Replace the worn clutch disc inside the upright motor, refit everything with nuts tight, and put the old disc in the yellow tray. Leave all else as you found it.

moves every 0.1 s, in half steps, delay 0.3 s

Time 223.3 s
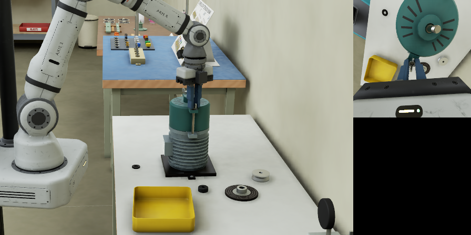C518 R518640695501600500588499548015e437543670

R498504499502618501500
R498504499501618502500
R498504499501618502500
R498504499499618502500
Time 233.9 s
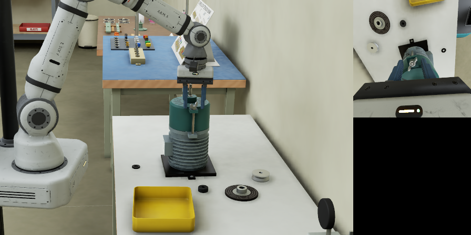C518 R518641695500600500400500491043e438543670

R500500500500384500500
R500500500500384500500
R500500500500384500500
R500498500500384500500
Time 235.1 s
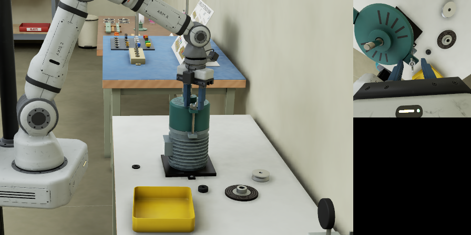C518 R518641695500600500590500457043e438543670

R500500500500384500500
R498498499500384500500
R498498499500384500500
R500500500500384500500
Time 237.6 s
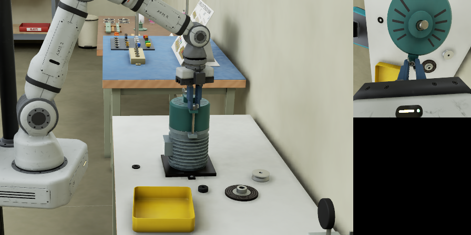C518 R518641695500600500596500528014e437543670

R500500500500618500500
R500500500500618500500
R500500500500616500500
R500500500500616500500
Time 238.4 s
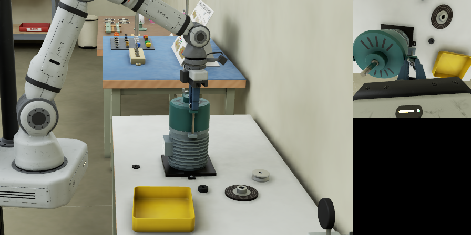C518 R518641695500600500519500402014e438543670

R500500500500616500500
R500500500500616500500
R500500500500618500500
R500500500500618500500
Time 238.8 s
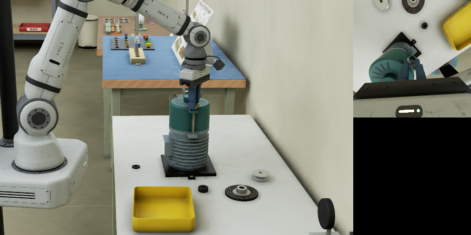C518 R518641695500600500440500420014e438543670

R500500500500616500500
R500500500500616500500
R500500500500618500500
R500500500500618500500
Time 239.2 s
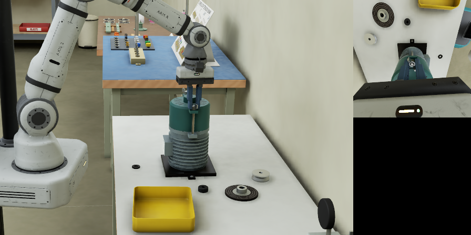C518 R518641695500600500400500490014e438543670

R500500500500610500529
R500500500500572500500
hold
hold
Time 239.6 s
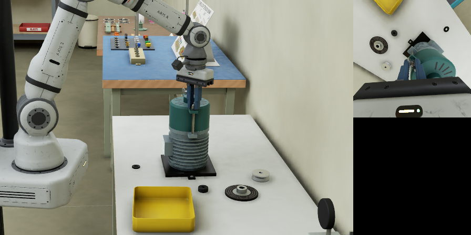C518 R518641695500600500426500567014e438543670

hold
hold
R500498500500494500500
R500498500500456500500
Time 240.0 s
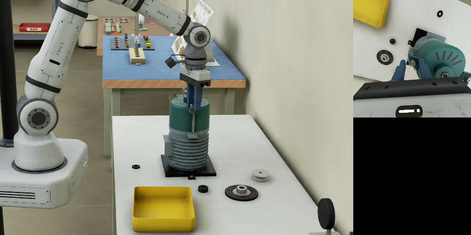C518 R518641695500600500450500587041e438543670

R500500500500416500500
R500500500500394500500
R500500500500392500500
R500500500500390500500
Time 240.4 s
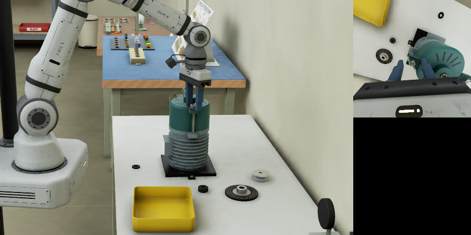C518 R518641695500600500441500580043e438543670

R500500500500390500500
R500500500500390500500
R500500500500390500500
R498498499500390500500
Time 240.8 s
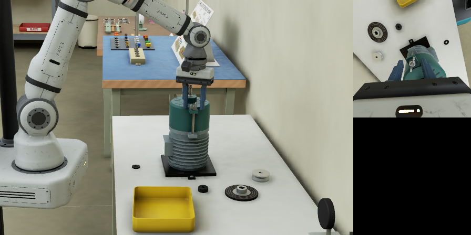C518 R518641695500600500401500517043e438543670

R500498500500390500500
R500500500500390500500
R500500500500390500500
R500500500500392500500
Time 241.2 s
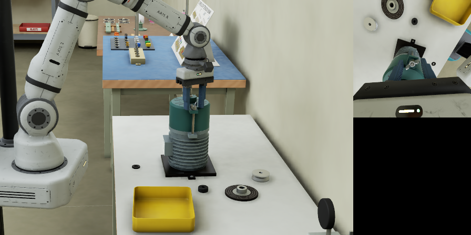C518 R518641695500600500425500434043e437543670

R500500500500392500500
R500500500500392500500
R500500500500400500464
R500498500500434500500
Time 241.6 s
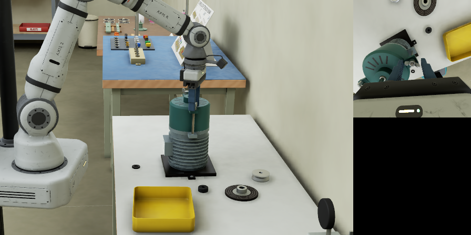C518 R518641695500600500483500401043e437543670

R500500500500472500500
hold
hold
R500498500500500500500
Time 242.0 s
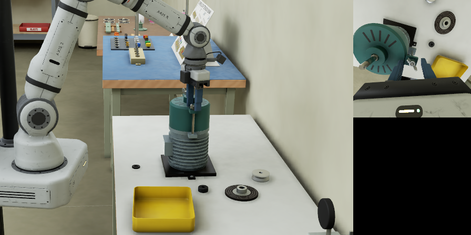C518 R518641695500600500549500413035e438543670

hold
hold
hold
hold
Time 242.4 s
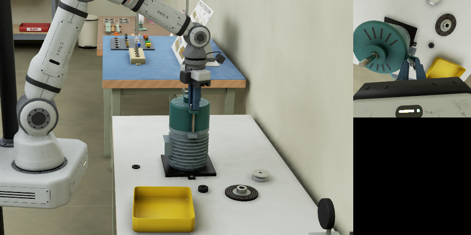C518 R518641695500600500550500413015e438543670

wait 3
R500498500500544500500
R500498500500590500500
R500498500500612500500
R500498500500612500500
R500498500500612500500
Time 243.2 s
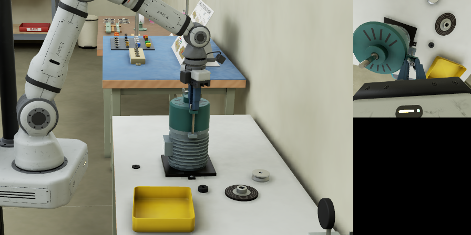C518 R518641695500600500540500409014e438543670

R500498500500606500500
R500498500500570500500
hold
R500498500502508501500
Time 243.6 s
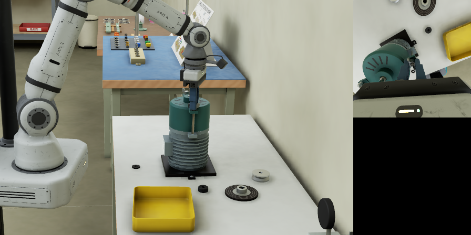C518 R518641695500600500464500407014e438543670

hold
hold
R500498500500504500516
hold
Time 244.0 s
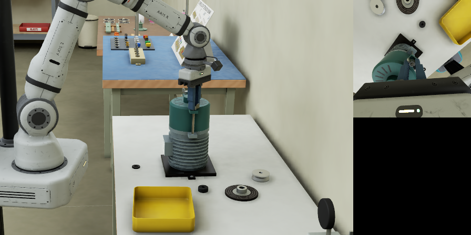C518 R518641695500600500438500422014e438543670

hold
hold
R500496500500500500506
R500474500
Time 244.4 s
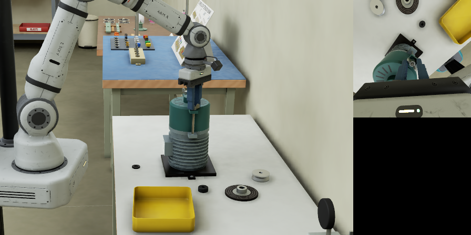C518 R518641695500600500437500422027e438543670

R499448502
R496418513500502500500
R496404530
R494408559500502500500
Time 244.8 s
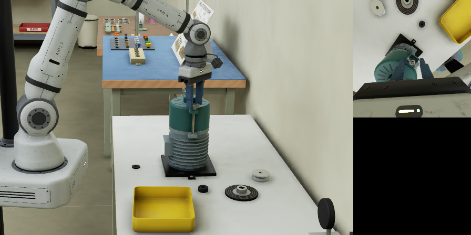C518 R518638695500600500437500422036e437543670

R491430583500502500500
R487458602500504500500
R487484611
R487516611502504501500
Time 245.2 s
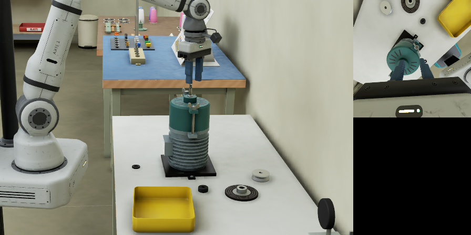C518 R517619703500600500436500423036e432541670

R489544603502504501500
R491572583
R494590559500502500500
R496590530
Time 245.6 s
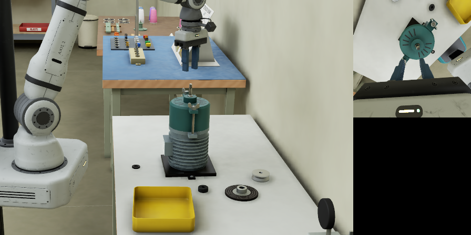C518 R514618725500600500434500425036e435543678

R499574510502502501500
R500548500502504501500
R501528498500504500471
R500512500500500500500
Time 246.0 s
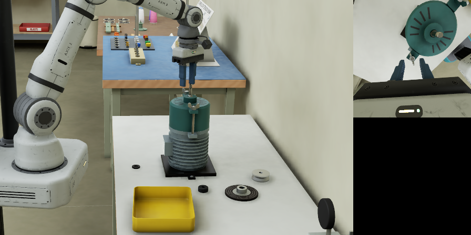C518 R513636736500600499433500426036e440547686

hold
R500500500500498500500
R500500500500498500500
hold
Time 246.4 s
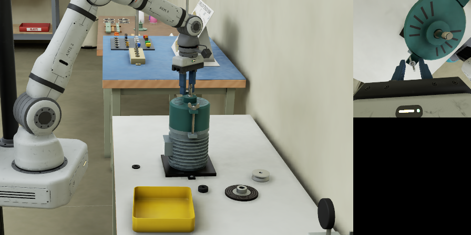C518 R513641736500600500432500427024e442548687

hold
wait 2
R500500500500542500500
R500500500500578500500
R499500502501564498500
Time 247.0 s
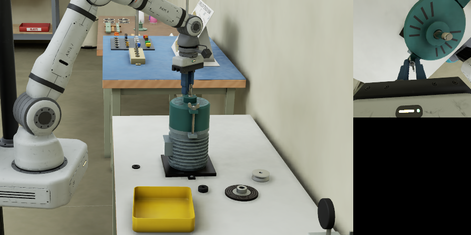C518 R513641736500600500432499427015e442548687

hold
hold
R500498500500506500500
hold
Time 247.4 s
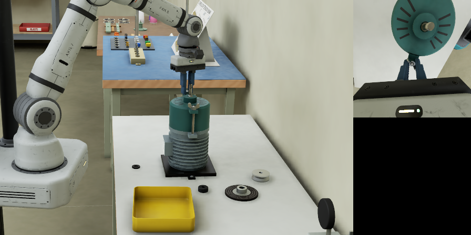C518 R513641736500600500411500455015e442548687

hold
R500498500500506500515
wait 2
R500500500
R500498500
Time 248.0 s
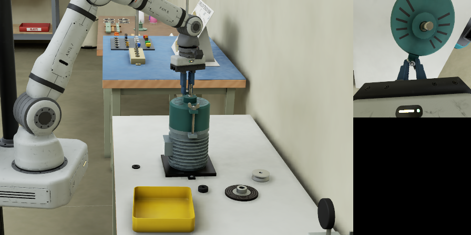C518 R513641736500600500411500455018e442548687

R500478500
R502454499500500500540
R513430491501496498540
R528422481500494500540
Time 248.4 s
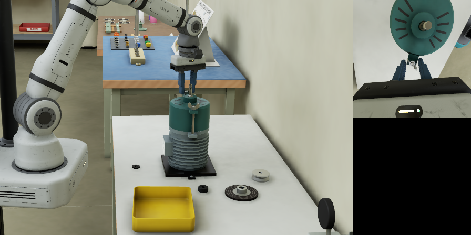C518 R513641736500600500410500457030e442548687

R552428465500492500536
R569442453500490500500
R582462444500488500500
R587478442500486500500
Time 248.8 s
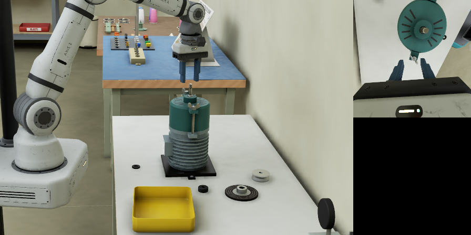C518 R517626733500600500411500455050e442547684

R592496441500486500500
R590508438500486500500
R588524440500486500500
R585536443499484498500
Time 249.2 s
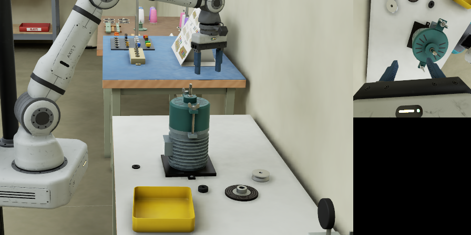C518 R532619723500600500415500448072e449550682

R579552448499484498500
R572562452500484500500
R565574456500484500500
R559584461500486500500
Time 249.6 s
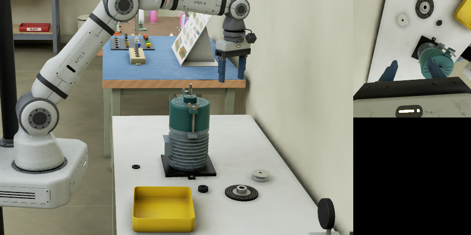C518 R552625710500600500422500438072e466561680

R551590467499486498500
R544596471501486498500
R534598476501484498500
R528602481500486500500
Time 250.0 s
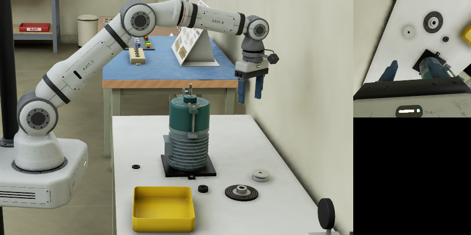C518 R566641701499600500429500430072e478572678

R523606486498486499500
R518608488500488500500
R511606491500488500500
R508602494501490498500
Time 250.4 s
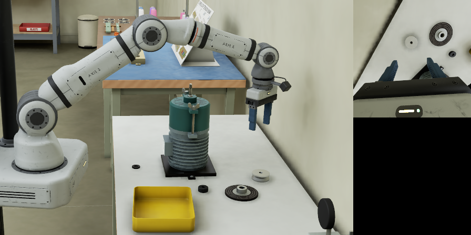C518 R572659697500600500436500423072e484580677

R503586497501492498500
R501562498
R500532500500498500500
hold
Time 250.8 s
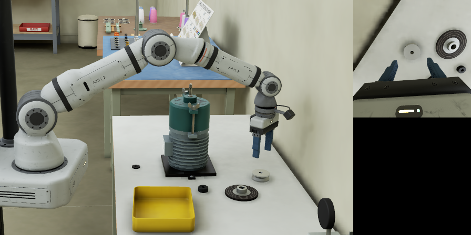C518 R575681695500600500443500418072e490590677

R500498500
hold
R500502500
R500518500
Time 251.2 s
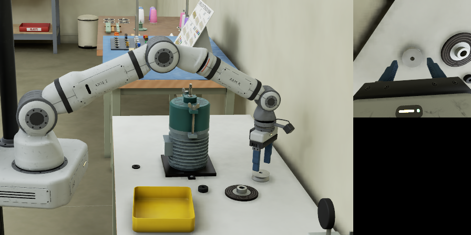C518 R575690695500600500444500417072e492594677

R500534500
R501542498
R500540500
R498530499500502500500
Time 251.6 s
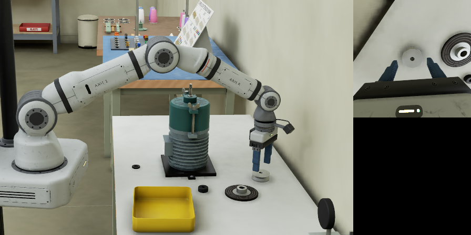C518 R575691695500600500444500417072e492595677

R498520499500504500474
R500508500500500500500
hold
hold
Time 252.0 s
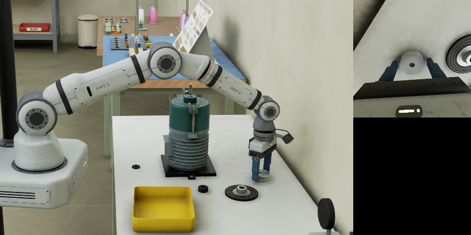C518 R575699694500600500444500417072e494599678

R500500500500498500500
hold
hold
hold
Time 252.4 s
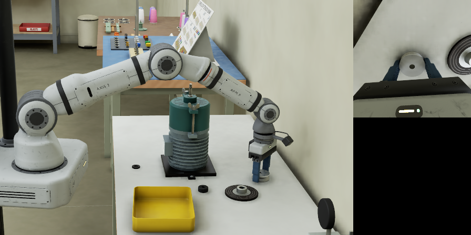C518 R575700694500600500444500417058e494600678

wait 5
R500476500500498500500
R498450499500496500500
R496416501501490498500
R493396502500482500500
R491384504500476500500
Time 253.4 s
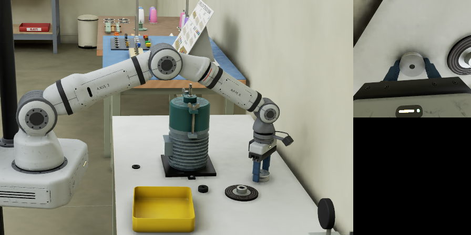C518 R575699694499600500445500416057e494599677

R484384506500474500500
R477388508500472500500
R472388511500470500500
R465392513499468502500
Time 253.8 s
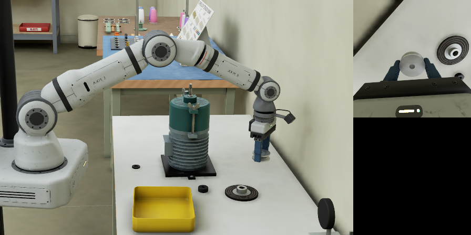C518 R574679695500600500455500411057e489588677

R458394515499468502500
R449398517500466500500
R441404518500466500500
R431410522500466500500
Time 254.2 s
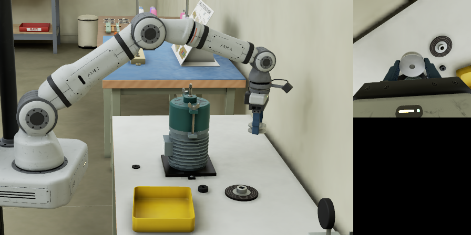C518 R568654697500600500478500402057e478572677

R426418527500466500500
R418426531500468500500
R410436533499468502500
R403450535499470502500
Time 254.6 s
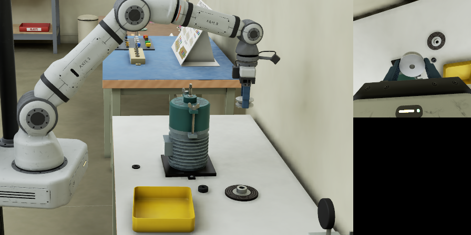C518 R557637701500600500499500400057e468562677

R398464536500472500500
R396480535500476500500
R400496536499478502500
R421514528499482502500
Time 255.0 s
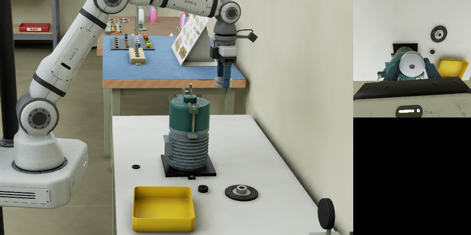C518 R539623707500600500522500403057e452551677

R447526518500488500500
R475520507500494500500
R493508504
hold
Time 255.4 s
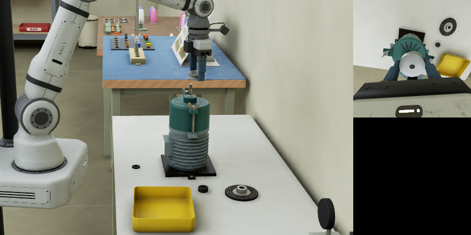C518 R518623714500600500539500408057e435543675

hold
hold
hold
R501504498
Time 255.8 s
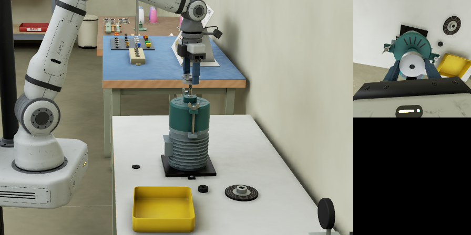C518 R516625715500600500540500408057e435543676

R500512500
R500514500
R500512500
hold
hold
